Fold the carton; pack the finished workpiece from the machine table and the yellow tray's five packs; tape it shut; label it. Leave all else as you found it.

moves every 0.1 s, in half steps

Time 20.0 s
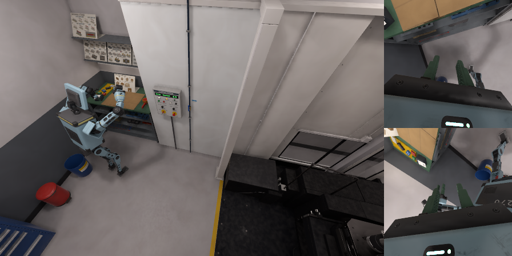C548 R240809670436571528530557423040e285800585 L170840686504594533573520434040e094807682

R489506534499522529500 L506524533513510498500
R491506533498522531500 L508524534515510500500
R491508533498524531500 L508524534515510500500
R492510531498524531500 L508524534513510498500
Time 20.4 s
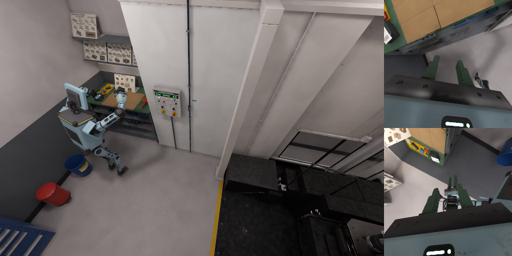C548 R239810677427558538506560420040e288807585 L171844692506591541568526432040e093810683

R491512529497524528500 L507524532513510498500
R491512527497524528500 L507524530513510498500
R492514525497524530500 L507524530513512498500
R495516523497524530500 L507524530513512498500
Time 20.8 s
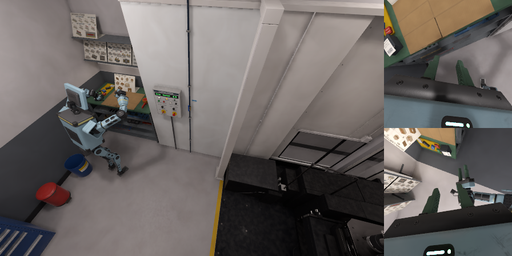C548 R237813682424542550478556420040e291813583 L173850699511587549563531429040e091814684

R495518523497522530500 L508526528513512498500
R495520522497522530500 L508526526513510498500
R494522519495522530500 L509524524513510498500e492510499
R494522517495524530500 L508526521513512498500
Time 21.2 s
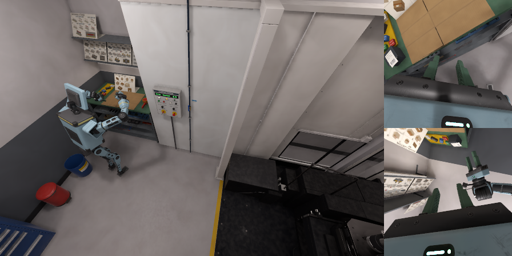C548 R235817688427525563450543425040e294820581 L175856705518581557557538427040e089818684

R495524515495524530500 L508524520513512498500
R495528515495522530500 L509528518513512498500
R498528514495522530500 L509528518511512499500
R498530514495524530500 L507526517511512499500
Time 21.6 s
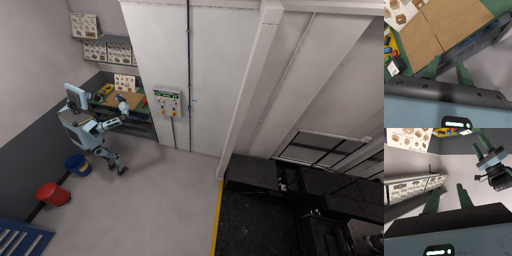C548 R234823691434513574430527434040e296825578 L177862709524575561551544426040e087822684

R496528511495524530500 L508526513513512498500
R495532509495522530500 L510528509513512498500
R496534507497522530500 L510528507511512497500
R498534506497522530500 L510526507511512497500
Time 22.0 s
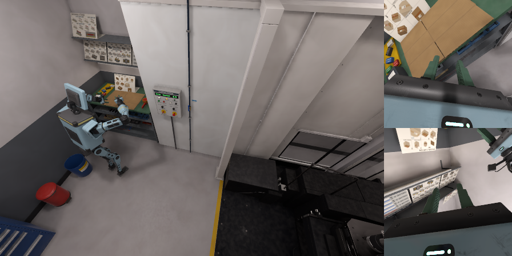C548 R233830692446502584416507447040e297828577 L179867712531569566545550426040e085826684

R499536504495522530500 L510528503513512498500
R497540503495522530500e498526506 L508528501513512500500
R497540503495522530500e497536510 L509530499513512500500
R497542501495522530500 L509530497513512500500
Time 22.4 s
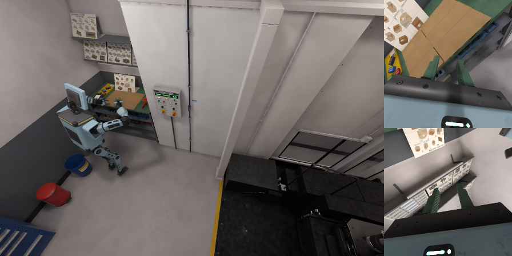C548 R233839693462495592409485461040e296834578 L181874712537562569538557428040e084830684

R498542499497522530500 L509530492511512499500
R499542497497524530500 L509528490511512499500e498514499
R497544497497524530500 L510528489513512500500e500514500
R497546495497522530500 L511528487513512500500e500518500
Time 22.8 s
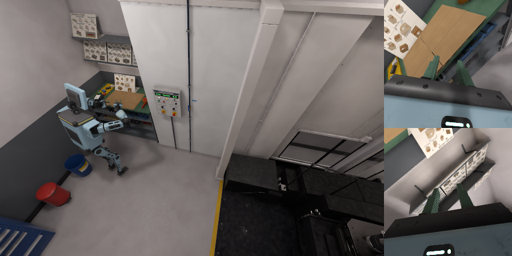C548 R233848692480491598410463478040e294844581 L183880709544556571532563430040e084834684

R497550495497522530500 L509530484513512500500e501522498
R500548494497524528500 L510528482513512500500e503522499
R499550491495524528500 L509528480512512502500e504520499
R499554491495524528500 L507530477512512502500e504522501
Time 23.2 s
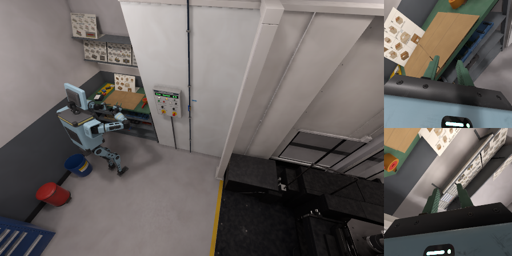C548 R232859690499492600418443495040e290856583 L185886706550550571526570433040e085839684

R497550489497524528500 L510526476512512502500
R497554489497524528500 L510530476512512502500
R498552487497526528500 L510526476512512502500
R498556487497526528500e462550513 L509528473512512502500
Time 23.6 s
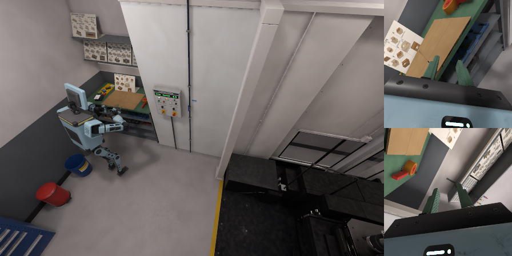C548 R232869688517496599430429509040e283868586 L187892701555545571520575437040e086844684

R499558485497526528500 L507526473512512502500
R499556485498526527500 L507526473511512504500
R497556482496528526500 L509524471511514504500
R497558482496528526500 L510526470511514504500
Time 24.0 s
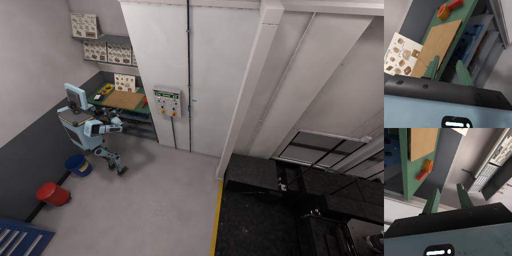C548 R232881684536503593450417523040e274879588 L189897695561539569512581443040e088848684

R496560480496528526500 L507526471510512503500
R496560480496528524500e453540504 L507524471510512503500
R496558480496528524500e452536506 L507524471511512504500
R497560478495530523500e449536502 L507524471511514504500
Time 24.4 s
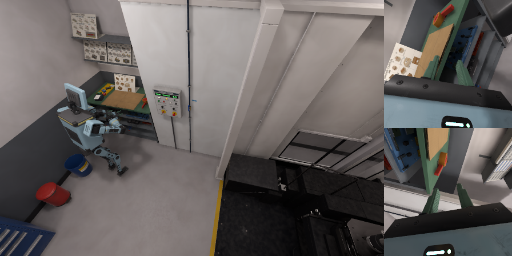C548 R231894680553514584472410533040e263888588 L191902688566535566505586449040e090853683

R497562476495532523500 L507524471510514503500
R497560478495530522500 L507522471510514503500e513510500
R495564477493530521500 L508524469509514505500
R495558477494530519500 L509520471510512503500
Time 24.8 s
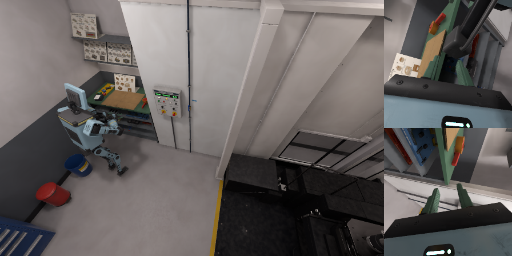C548 R230907675567528569496409541040e252896588 L192908682572533561498589455040e092856683

R497534484498518512500 L504512482506506502500
R498512493498506506500 L500506494
R500500500
R499500502500500500500
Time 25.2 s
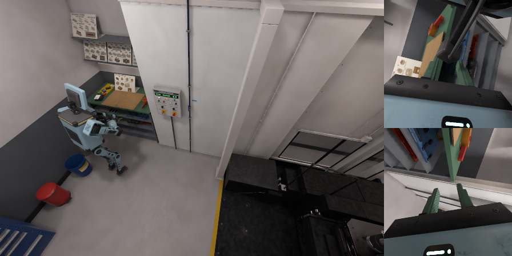C548 R230912673571533562505410542040e248898587 L193909680573532560496590458040e093857683

hold
hold
B501502500
B503506499
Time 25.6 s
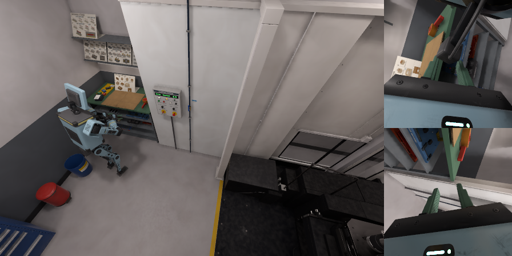C548 R229912673571533562505409542040e247898588 L192909680573532560496590458040e093857683

B505511499
B507515498
B509519498
B511522498
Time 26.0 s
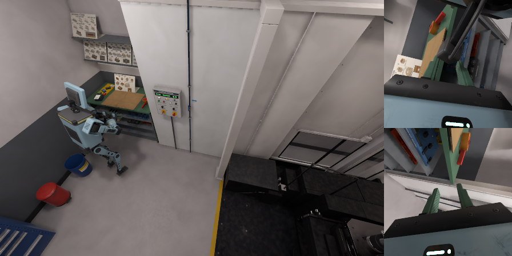C548 R225912679571533562505409542040e244898593 L188909686573532560496590458040e090857689

B513526497
R499500502 B514529497
B515531496
B516533496
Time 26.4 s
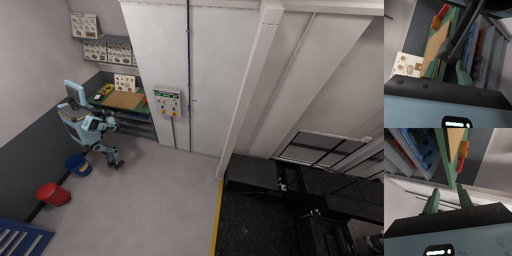C548 R218912691572533561505409542040e236898603 L181909698574532559495590458040e083857701

B517535496
B518537496
B518538496
B518538496
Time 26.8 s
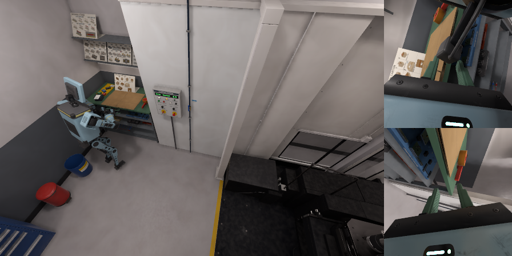C548 R209912705573533560506409542040e226898617 L173909712575532558495590458040e074857716

B518537496
B518537496
B517536496
B516534496
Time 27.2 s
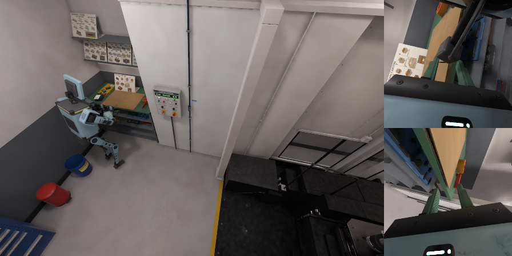C548 R201912719573533559506409542040e216898631 L164909727575532557494590458040e066857731

B515532496
B514529497
B512526497
B511523497
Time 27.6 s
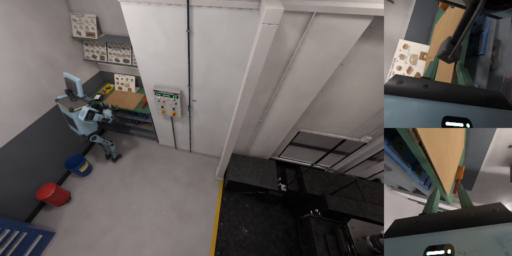C548 R195912728574533559507409542040e209898642 L158909737576532557494590458040e059857744

B509519498
B507515499
B505510499
B503506499
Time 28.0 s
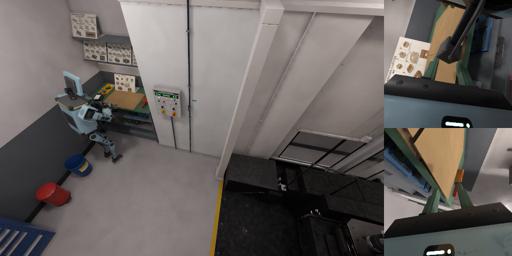C548 R191912734574533558507409542040e205898648 L155909743576532556494590458040e056857751

hold
hold
R501500496500500500486 L503500505500500500486
R500502487501500503500 L518510535495500503500
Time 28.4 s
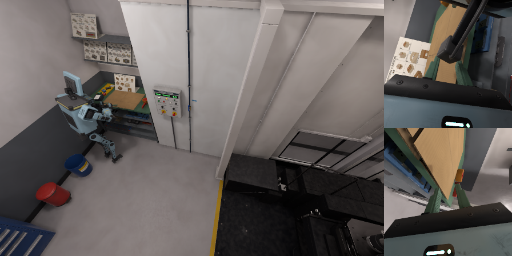C548 R191912734574533558507409542027e205898648 L155910744576532556493590457029e055857751

R500506479503498503500 L535518568489498507500
R501506477503498503500 L541520576487498508500e522474511
R502506480501500503500 L534522565489500507500e522478509
R501504484501500503500 L524524550492500504500e518490504
